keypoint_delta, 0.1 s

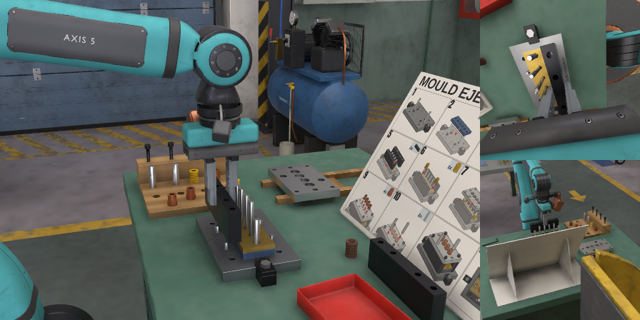R -32 332 760, 0 100 0, -96 0 -29, 20. Camera 431, 0 34 94, 100 1 0

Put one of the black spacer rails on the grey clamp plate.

R499498501480500493518500505
